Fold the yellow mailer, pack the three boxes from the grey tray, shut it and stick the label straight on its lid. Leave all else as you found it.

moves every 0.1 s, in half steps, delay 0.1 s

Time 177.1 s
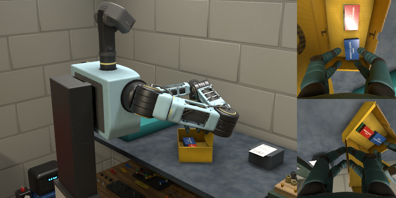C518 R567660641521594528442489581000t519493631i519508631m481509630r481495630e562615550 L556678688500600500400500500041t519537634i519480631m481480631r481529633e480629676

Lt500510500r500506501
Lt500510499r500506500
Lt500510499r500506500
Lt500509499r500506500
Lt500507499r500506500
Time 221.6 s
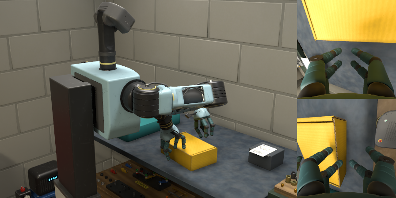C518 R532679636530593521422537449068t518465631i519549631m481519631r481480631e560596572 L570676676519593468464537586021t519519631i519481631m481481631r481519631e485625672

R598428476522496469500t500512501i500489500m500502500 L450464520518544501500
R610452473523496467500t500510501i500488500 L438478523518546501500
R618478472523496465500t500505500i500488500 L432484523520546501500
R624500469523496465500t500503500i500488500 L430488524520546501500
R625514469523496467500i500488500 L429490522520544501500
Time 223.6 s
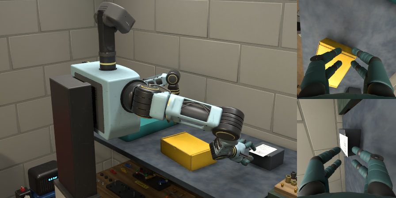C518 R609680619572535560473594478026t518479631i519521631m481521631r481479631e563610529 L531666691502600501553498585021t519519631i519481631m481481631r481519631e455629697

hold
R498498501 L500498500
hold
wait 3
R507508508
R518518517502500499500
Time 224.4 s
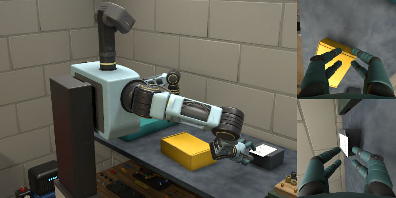C518 R609680620573535560473594478026t518479631i519521631m481521631r481479631e563610530 L531666691502600501553498585021t519519631i519481631m481481631r481519631e455629697

R524526523
R526528526
R528520527
R531510528
R534504530
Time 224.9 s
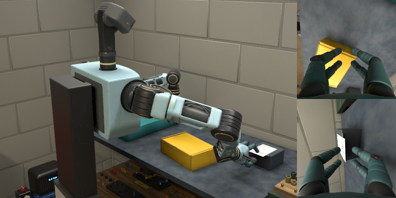C518 R615685625573534560474594479026t518479631i519521631m481521631r481479631e563614537 L531666691502600501553498585021t519519631i519481631m481481631r481519631e455629697

R533500528
R523498521
hold
R503498503
L497498499
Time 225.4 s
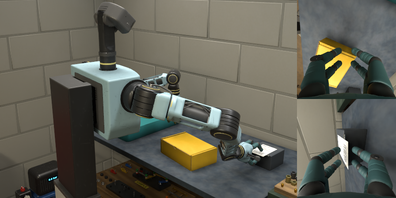C518 R620685629573534560474594479026t518479631i519521631m481521631r481479631e563615541 L531666691502600501553498585021t519519631i519481631m481481631r481519631e455629697

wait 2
Rt500504500i500495500m500495500r500505500
hold
Rt500504500i500495500r500505500
Rt500504500i500495500m500495500r500505500
Rt500504500i500495500m500496500r500505500
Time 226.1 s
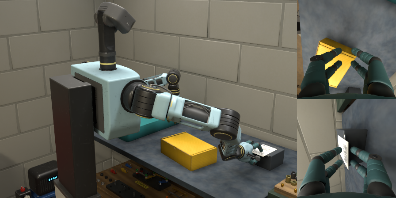C518 R620685629573534560474594479017t518483631i519516631m481517631r481483631e563615541 L531666691502600501553498585021t519519631i519481631m481481631r481519631e455629697

Rt500504500i500495500m500496500r500505500
Rt500504500i500495500m500495500r500505500
Rt500504500i500495500r500505500
Rt500504500i500495500m500496500r500505500
Rt500504500i500495500m500495500r500505500
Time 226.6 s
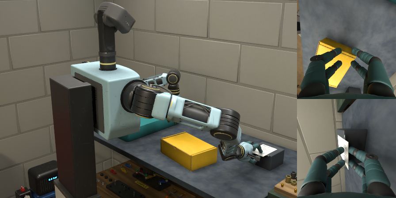C518 R620685629573534560474594479004t518489631i519509631m481511631r481490631e563615541 L531666691502600501553498585021t519519631i519481631m481481631r481519631e455629697

Rt500504500i500496500r500505500
Rt500504500m500495500r500501500
Rt500502499i500495498m500497498r500505498
Rt500506497i500488494m500490495r500512494
Rt500510494i500481489m500483490r500519489
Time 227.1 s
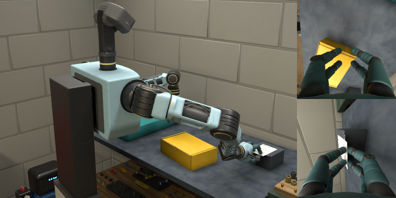C518 R620685629573534560474594479000t518492631i519506632m481507631r481493632e563615541 L531666691502600501553498585021t519519631i519481631m481481631r481519631e455629697

Rt500511494i500481489m500482490r500520489
R497488499t500510495
R500466500
R498440501
R497414497m500484491e510444472
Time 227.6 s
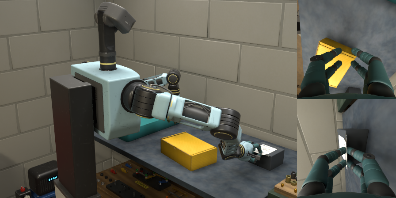C518 R620682630573534560473594479000t518493630i519505631m481506630r481494631e563613540 L531666691502600501553498585021t519519631i519481631m481481631r481519631e455629697

R480404497e510438470
R455404501
R422424510498502501500
R392452520499504503500
R371474528497506503500
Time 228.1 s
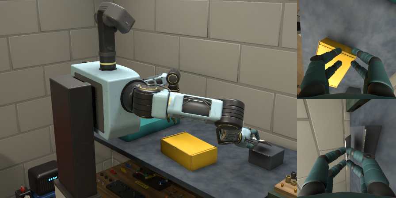C518 R612665630573534559473594479000t518493630i519505630m481506630r481494631e565603535 L531666691502600501553498585021t519519631i519481631m481481631r481519631e455629697

R362488532497506503500
R358494534497506503500
R356496532499506503500e501518566
R356498532499506503500
R354496533499506503500
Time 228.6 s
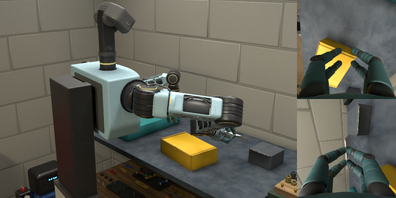C518 R582663637575537555470593478000t518493630i519505630m481506630r481494631e565605544 L531666691502600501553498585021t519519631i519481631m481481631r481519631e455629697

R354496533497508503500
R354496533497508503500
R360498537
R366504543499506503500
R384510555
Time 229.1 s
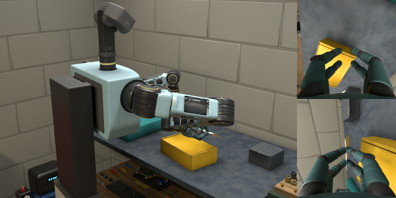C518 R554663644576540551467592478000t518493630i519505630m481506630r481494631e560614564 L531666691502600501553498585021t519519631i519481631m481481631r481519631e456629697

R404520571e440540602
R430520567
R458514545
hold
hold
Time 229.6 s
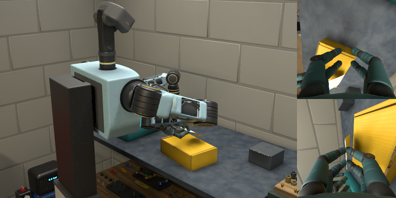C518 R540666655577540549466592478000t518493630i519505630m481506630r481494631e551619579 L531666691502600501553498585021t519519631i519481631m481481631r481519631e455629697

hold
hold
hold
hold
R500498496
hold
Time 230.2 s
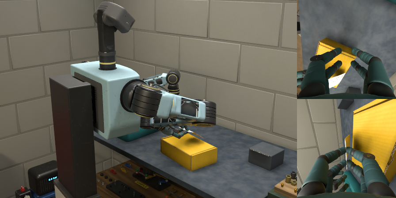C518 R540666655577540550466592478000t518493630i519505630m481506630r481494631e551619579 L531666691502600501553498585021t519519631i519481631m481481631r481519631e455629697

hold
hold
hold
R491512493498504505500 L527504472
R480522489495506509500 L557510443
R478530487492506512500 L580514420
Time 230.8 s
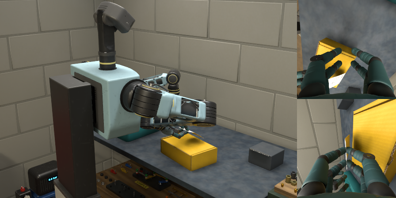C518 R539668655577542548464591478000t518493630i519505630m481506630r481494631e550620579 L534667688502600501553498585021t519519631i519481631m481481631r481519631e459629695

R481532486492504512500 L585516412
R487532488492502512500 L585518412
R488530492494500511500 L578524415501502497500
R491522495 L562532425
L545542436
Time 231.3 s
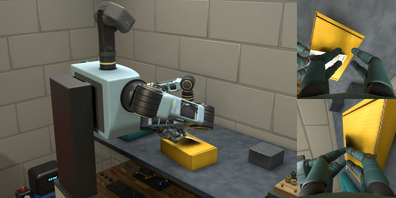C518 R536674653574550545457587474000t518493630i519505630m481506630r481494631e549624579 L550671673501600501553498585021t519519631i519481631m481481631r481519631e475628683

L529546454
L515546468
L506542483
L501536491
L499526496
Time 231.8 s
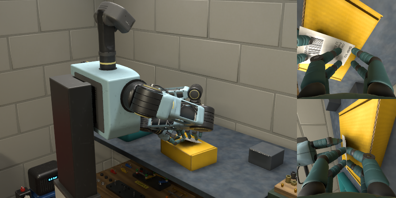C518 R536675653573551545456586474000t518493630i519505630m481506630r481494631e549624579 L555680665502600501554498584021t519519631i519481631m481481631r481519631e478630678

L497514499500500500500
L497508499
Li500499501
hold
hold
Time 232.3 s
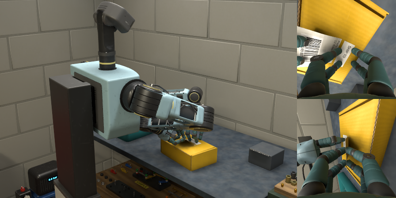C518 R536675653573551545456586474000t518493630i519505630m481505630r481494631e549624579 L555681665502600501554498584021t519519631i519482631m481481631r481519631e478631677

R502492499t500505498i500491496m500492496r500510495 Li500498501
R505486502t500501500i500501500m500499500r500499500
R508480503t500498500i500502500m500502500r500498500
R509478505t500496500i500504500m500504500r500496500 Lm500499501r500500499
Rt500488500i500513500m500511500r500488500
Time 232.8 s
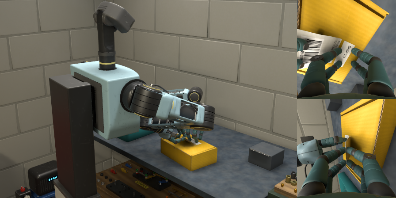C518 R537672654573551545456586474003t518491630i519509631m481509630r481491631e550623578 L555681665502600501554498584021t519519631i519482631m481481631r481519631e478631677

R503490501t500484501i500520499m500519500r500482500 Lt499500500
Ri500521498m500515501r500485500 Li500497501
Ri500518498r500491500 Lr500500501
Rt500497500i500512498
hold
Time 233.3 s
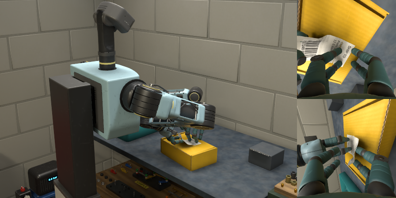C518 R538671654573551545456586474041t518476631i519533629m481525631r481475631e550622578 L555681665502600501554498584021t518519631i519482631m481481631r481519631e479631677

Ri500502500 Lt500501500m500498501
Ri500499501
R493500494i500497501 Li500496501
R484500487i500495502
R470500480i500494501 Lt501500500
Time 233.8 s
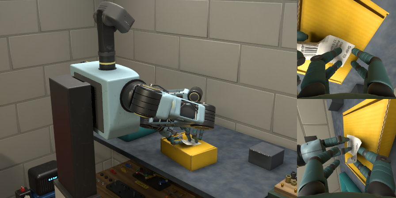C518 R537671653573551545456586474041t518475631i519532630m481525631r481475631e550622578 L555681665502600501554498584022t518519631i519481631m481481631r481519631e478631677

R458500472i500494501
R450498468i500494500
R445498466i500494500 Li500500501
R445498466
R450498466i500497499 Li500503501m500501500r500501500
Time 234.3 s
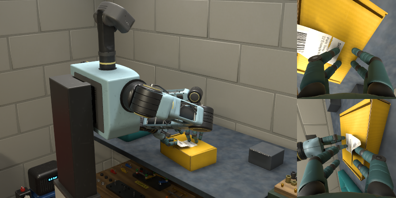C518 R528672648573551545456586474034t518475631i519525632m481525631r481475631e548625579 L555681665502600501554498584027t519519631i519476632m481479632r481519631e479630677

R462498476i500499499 Li500504500
R480500489 Li500503500m500502499
Ri500501500
Li500503500
hold
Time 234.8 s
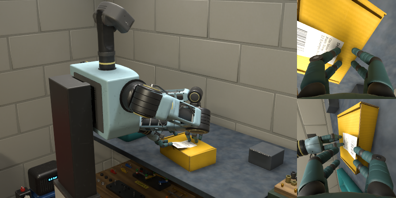C518 R523671644573551545456586474033t518475631i519525631m481525631r481475631e546627580 L555681664502600501554498584024t519519631i519479631m481481631r481519631e479630677

hold
Li500504500m500499500
hold
Li500505500
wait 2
R501522497501500497500t500505500i500495500m500495500r500505500 Li500505499
R502544495502498495500
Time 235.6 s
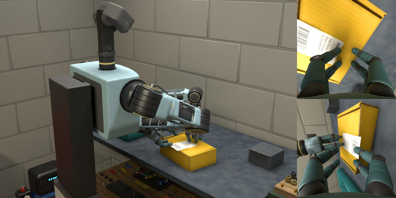C518 R523672644574551545456586474033t518475631i519525631m481525631r481475631e546627580 L555681664502600501554498584023t519519631i519480632m481481631r481519631e479630677

R504560494504498494500t500501500i500498500m500498500r500503500 Li500506499
R507562495504498494500t500505499i500491498m500491498r500509498
R513550501t500502500i500496499m500496499r500504499
R518532508501498497500t500506498i500491497m500491497r500509497 Lt499500500
R516516508t500499501i500503501m500503501r500497501
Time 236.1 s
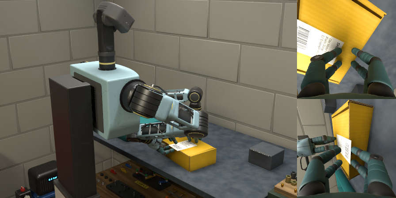C518 R525682644575547547460588476019t518481630i519517630m481517630r481483630e544631579 L555681664502600501554498584021t519519631i519482631m481481631r481519631e479630677

hold
hold
hold
Rm500501500 Li500503499
Li500502499
Lt501500501i500502500
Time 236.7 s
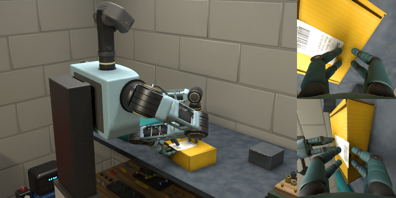C518 R527683645575547547460588475023t518480631i519520631m481520631r481480631e544630579 L555682665502600501554498584019t518519631i519483630m481480631r481518631e479630677

R503496501
R505492502 Li500500501m500501500
R503486503 Li500499501
R503482501
R501478502 Li500498500
R501478502e509484505
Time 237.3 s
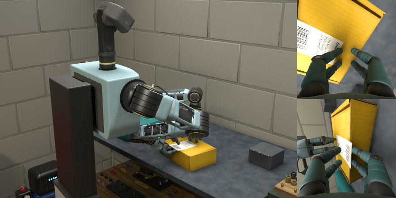C518 R528681645575547547460588475023t518480631i519520631m481520631r481480631e545629579 L555681665502600502554497584018t519518631i519484631m481481631r481519631e479630677

R503480501 Li500497501
R503486501 Lt500502500i500497501
R503490501 Li500496501
hold
Lt500503501
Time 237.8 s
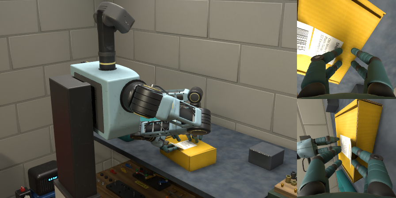C518 R528678646575547547460588475023t518480631i519520631m481520631r481480631e546627580 L555682665502600502554498584019t519518631i519483630m481481631r481519631e479631677

Li500495502
Li500494502m500499501
L496502501
L487486505500504500500
L474470510500512500500i500494502
L448468525500520500500i500497501
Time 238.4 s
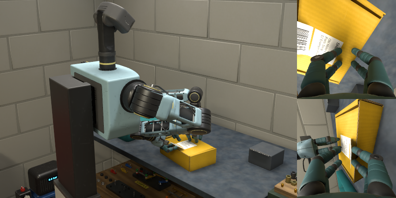C518 R528678646575547547460588475023t518480631i519520631m481520631r481480631e546627580 L554681665502600501555498584025t519520632i519479632m481481631r481519631e477631679

L421478540500528500500t500499499i500501499
L408492550500532500500i500503499
L408506550501532502500
L433520536501522502500t500499500m500501499
L460532518
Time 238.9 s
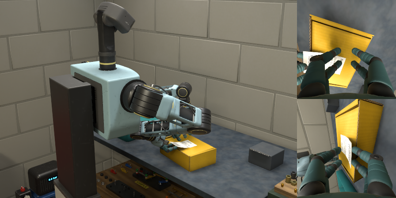C518 R528678646575547547460588475023t518480631i519520631m481520631r481480631e546627580 L539678673503600501569497572023t519520631i519480631m481480632r481519631e463633690

R504498500496500506500 L483528505
R508496503493500514500
R513494506490500517500
R514492507489500520500 L497504499
R514492507489500520500 L497504499r500499500
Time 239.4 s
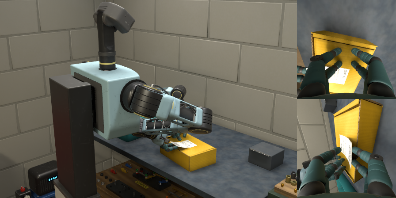C518 R529678647571554545454584471023t518480631i519520631m481520631r481480631e549625578 L536682675502600501572497570022t519519631i519481631m481481631r481520631e460634691

R511494506490500517500
R508496503494500511500
R503498501496500506500
hold
hold
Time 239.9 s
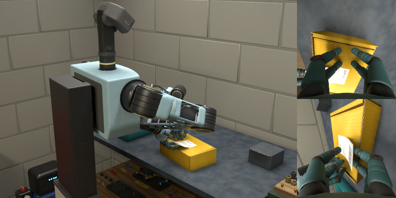C518 R531677648566562541447578467023t518480631i519520631m481520631r481480631e550624576 L536682675503600501572497570022t519519631i519481631m481482631r481520631e460634691

hold
R497500497503500497500t500506500i500495500m500495500r500505500
R494502496506500493500 Lr500498500
R494504496507500491500t500506500i500495500r500506500
R494504496506500489500t500506500i500495500m500495500r500506500
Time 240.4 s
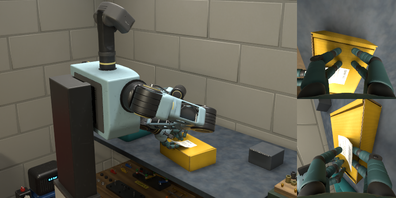C518 R531677648567561542448579468015t518485631i519516631m481516631r481484631e550625577 L536682675503600501572497570022t519519631i519481631m481482631r481520631e460634691

R494504496506500489500t500506500i500495500m500495500r500505500 Li500501499
R491504495507500491500t500506500i500495500m500495500r500506500
R493504494505500491500t500506500i500495500m500495500r500506500
R494502496504500494500t500505500i500495500m500495500r500506500
Ri500495500m500495500r500505500 Li500499501r500498500
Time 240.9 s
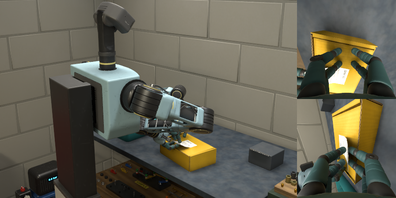C518 R530678647571554545454584472000t518494632i519510631m481510631r481491631e548626578 L536682675503600501572497570021t519519631i519482630m481482631r481519631e460634691

R497500499501500497500i500495500m500495500
Rt500504498i500495498m500496498r500504498
Rt500509495i500489494m500490495r500511494 Lt500501501
Rt500514493i500482490m500484491r500518490
Rt500514493i500481489m500482490r500519489
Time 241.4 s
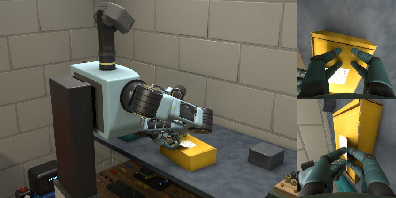C518 R530678647572553545455585472000t518496631i519508631m481507631r481495631e548626578 L536682675503600501572497570021t519519631i519481631m481482631r481519631e460634691

Rr500518490
hold
hold
R500492500 Lt500501500
R503484501
R505478502 Lr500501500
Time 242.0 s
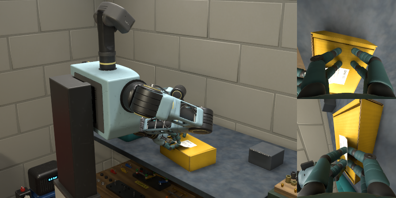C518 R530678647572553545455585472000t518496631i519507631m481507630r481495631e548626578 L536682675503600502572497570021t518519631i519481631m481482631r481518631e460634691

R506476504
R508476503
R506478504
R504482500
Lt500502501
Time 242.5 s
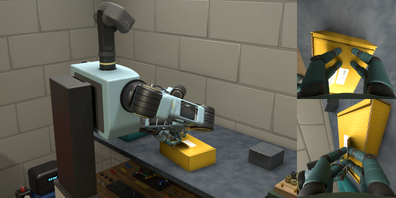C518 R532673648572553545455585472000t518496631i519507631m481507631r481495631e550624578 L536682675502600501572497570021t518519631i519481631m481482631r481518631e460634691

Lr500502501
R499496496
Lr500503501
hold
R499494498498500505500t500517490i500475484m500476485r500524485
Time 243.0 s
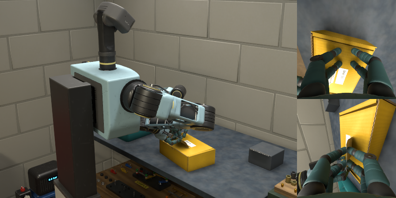C518 R532673648572553545455585472000t518496631i519507631m481507631r481495631e550623578 L536682675502600501572497570021t518518631i519480631m481482631r481518631e460634691

R503490501490504517500i500473484m500475484r500525484
R509484505483504528500t500518489i500473483 L499506498r500504501
R514482507479504534500m500475484 Lt501503501
R516480508480502536500
R518480508482500535500 L499508498
